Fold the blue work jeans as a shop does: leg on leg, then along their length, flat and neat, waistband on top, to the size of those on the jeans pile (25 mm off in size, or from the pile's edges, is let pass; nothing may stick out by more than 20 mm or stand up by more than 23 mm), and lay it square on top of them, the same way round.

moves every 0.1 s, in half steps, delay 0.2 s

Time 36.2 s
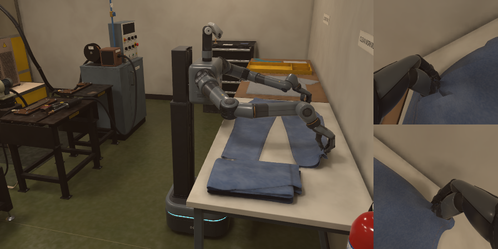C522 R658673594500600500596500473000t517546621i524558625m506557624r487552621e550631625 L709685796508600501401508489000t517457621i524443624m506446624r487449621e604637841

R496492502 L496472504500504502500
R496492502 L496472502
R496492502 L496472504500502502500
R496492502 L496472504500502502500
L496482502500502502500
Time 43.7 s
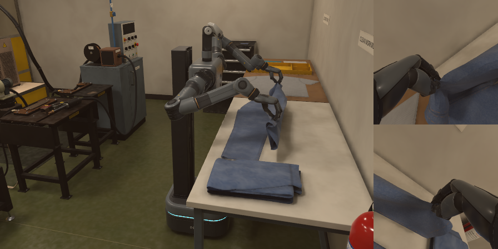C522 R601637611529595491592470474000t517546621i524558625m506557624r487552621e482633632 L660648808530595492408531525000t517457621i524443624m506446623r487449621e552572858

hold
hold
hold
hold
hold
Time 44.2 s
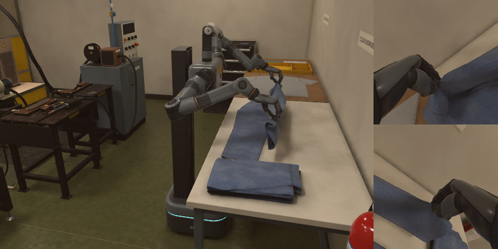C522 R601637611529595491592470474000t517546621i524558625m506557624r487552621e482633632 L660648808530595492408531525000t517457621i524443624m506446623r487449621e552572858

hold
hold
hold
hold
hold
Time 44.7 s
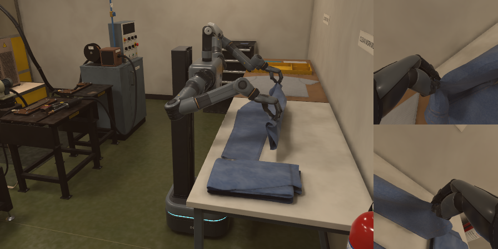C522 R601637611529595491592470474000t517546621i524558625m506557624r487552621e482633632 L660648808530595492408531525000t517457621i524443624m506446623r487449621e552572858

hold
hold
hold
hold
hold
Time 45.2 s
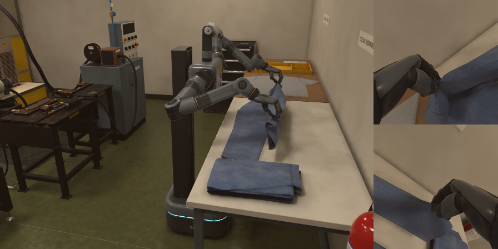C522 R601637611529595491592470474000t517546621i524558625m506557624r487552621e482633632 L660648808530595492408531525000t517457621i524443624m506446623r487449621e552572858

hold
hold
hold
hold
hold
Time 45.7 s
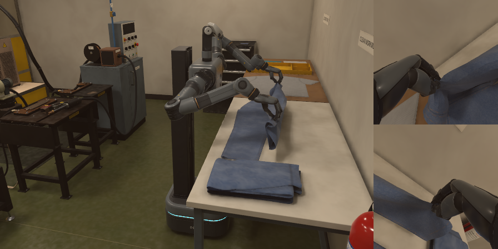C522 R601637611529595491592470474000t517546621i524558625m506557624r487552621e482633632 L660648808530595492408531525000t517457621i524443624m506446623r487449621e552572858

hold
hold
hold
hold
hold
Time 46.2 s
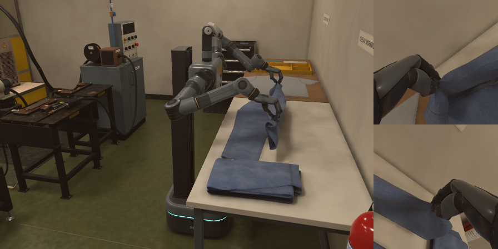C522 R601637611529595491592470474000t517546621i524558625m506557624r487552621e482633632 L660648808530595492408531525000t517457621i524443624m506446623r487449621e552572858

hold
hold
hold
hold
hold
hold
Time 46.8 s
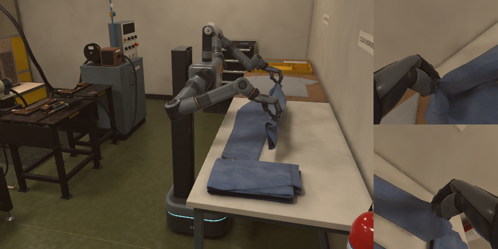C522 R601637611529595491592470474000t517546621i524558625m506557624r487552621e482633632 L660648808530595492408531525000t517457621i524443624m506446623r487449621e552572858

hold
hold
hold
hold
hold
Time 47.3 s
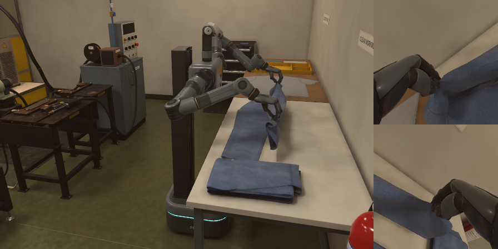C522 R601637611529595491592470474000t517546621i524558625m506557624r487552621e482633632 L660648808530595492408531525000t517457621i524443624m506446623r487449621e552572858

hold
hold
hold
hold
hold
hold
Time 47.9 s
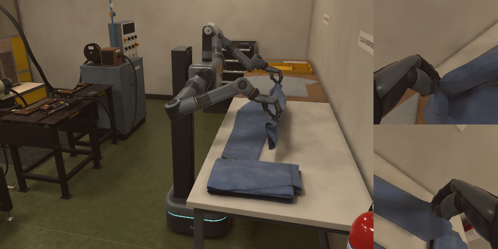C522 R601637611529595491592470474000t517546621i524558625m506557624r487552621e482633632 L660648808530595492408531525000t517457621i524443624m506446623r487449621e552572858

hold
hold
hold
hold
hold
hold
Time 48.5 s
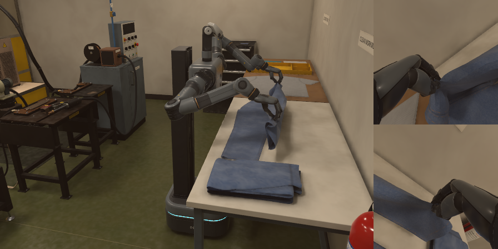C522 R601637611529595491592470474000t517546621i524558625m506557624r487552621e482633632 L660648808530595492408531525000t517457621i524443624m506446623r487449621e552572858

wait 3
R502498500 L502498500
R504498498 L504498500 B498500500
R506500496 L506500498 B496500500
R508498496 L506500498 B495500500
R510496499 L510498499 B494500500
R514498497 L516498497 B493500500
R516500495 L516500497 B492500500
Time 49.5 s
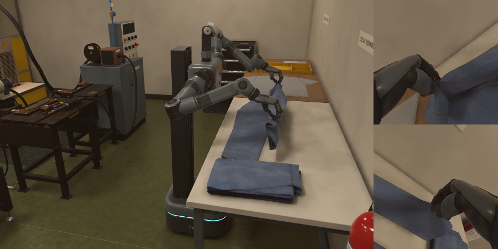C522 R602637611529595491592470474000t517546621i524558625m506557624r487552621e481632631 L660648808529595492408531525000t517457621i524443624m506446623r487449621e553572859

R518498493 L518498497 B490500500
R520498493 L520498495 B489500500
R520498495 L522498493 B488500500
R524498493 L524498493 B487500499
R527500492 L529498492 B486500499
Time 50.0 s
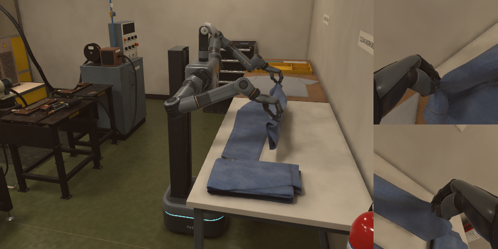C522 R602637611529595491592470474000t517546621i524557625m506557624r487552621e480629629 L660648808529595492408530525000t517457621i524443624m506446623r487449621e553574861

R527498492 L529496492500502498500 B485500499
R530498494 L528498494 B484500500
R530498494 L530498494 B484500500
R531498492e525474487 L533498492 B484500500
R533498492e521470489 L533498492 B484500499
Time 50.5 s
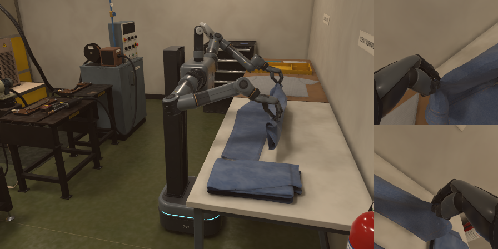C522 R602637611529595491592470474000t517546621i524557625m506557624r487552621e478624628 L660648808530595492409531526000t517457621i524443624m506446623r487449621e552580865

R533500492e523466489 L533498492 B483500500
R531500492e527470490 L533496492 B483500500
R531498492e527472492 L533496492e527574512 B483500500
R533496492500498498500 L533496492 B484500499
R531498492 L531500492 B484500499
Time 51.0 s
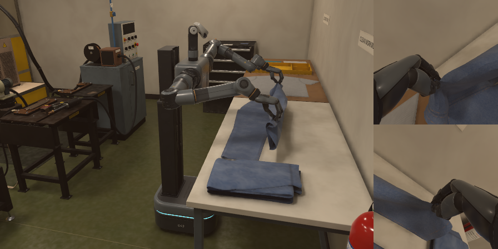C522 R602637611529595491592470474000t517546621i524557625m506557624r487552621e476615627 L661648808530595492409531526000t517457621i524443624m506446623r487449621e551597871

R531500492 L531498492 B484500500
R528500494 L526498494 B485500500
R526498494 L524498493 B486500500
R528498494e528472498 L526498494 B487500499
R526498494e522486497 L524498493 B488500500
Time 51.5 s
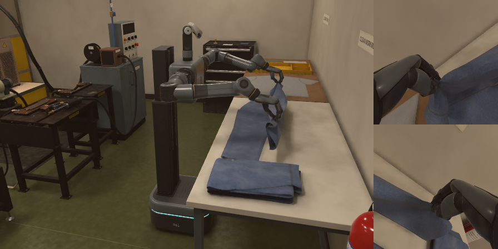C522 R602637611529595491592470474000t517546621i524557625m506557624r487552621e475606628 L661648807530595492409531526000t517457621i524443624m506446623r487449621e551609871

R522500493 L522498493 B489500500
R518500495 L518498495 B490500500
R516500497 L516498497 B491500500
R514500497 L514498497 B492500500
R512498497500500500500 L512500497 B493500500
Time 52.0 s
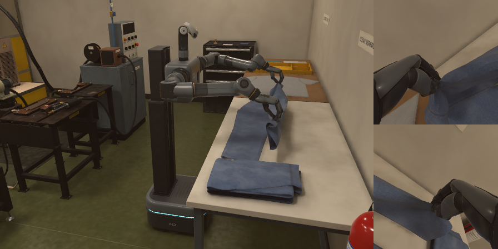C522 R602637610529595491592469474000t517546621i524557625m506557624r487552621e476608629 L661648807530595492409531526000t517457621i524443624m506446623r487449621e550614870

R510498499 L510498499 B495500500
R506498498 L506498498 B496500500
R504500498
L500498500
R500498500
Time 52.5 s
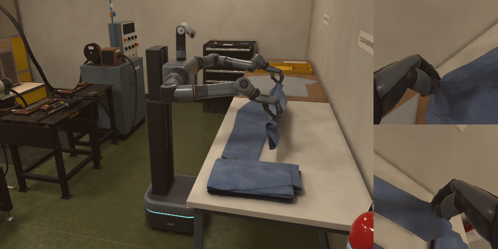C522 R602637610529595491592470474000t517546621i524557625m506557624r487552621e476611629 L661648807530595492409531526000t517457621i524443624m506446623r487449621e550616869

hold
hold
hold
hold
hold
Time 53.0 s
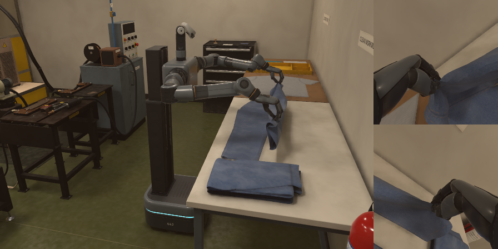C522 R602637610529595491592469474000t517546621i524557625m506557624r487552621e476611629 L661648807530595492409531526000t517457621i524443624m506446623r487449621e550616869

hold
hold
hold
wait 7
R492514502498500496500 L486502505498502496500
R482530503498500494500 L473504510498504494500
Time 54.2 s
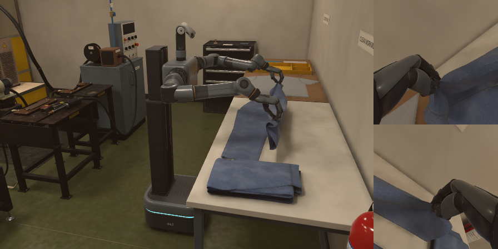C522 R602637610529595491592469474000t517546621i524557625m506557624r487552621e476611629 L661648807530595492409531526000t517457621i524443624m506446623r487449621e550616869

R476536505498500492500 L465504514498504492500
R476532507499500490500 L465504514496504492500
R476534507498500492500 L467508512496504494500
R474534506498500492500 L469510512496504494500
R472534506498500492500 L469512512496504492500
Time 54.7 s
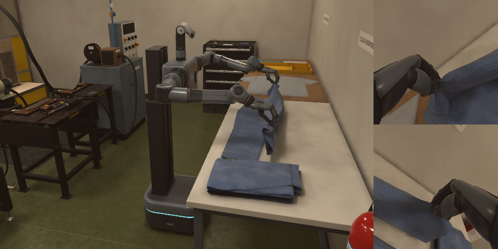C522 R597646612536593490589463475000t517546621i524557625m506557624r487552621e468612630 L653649810536593488412538529000t517457621i524443624m506446623r487449621e540610875

R470532506498500492500 L467514512498504492500
R468530506496500492500 L467514512496506492500
R465530508496500492500 L467518510496506492500
R463530508498500492500 L469520510496504492500
R461530508498500492500 L469522512496504492500
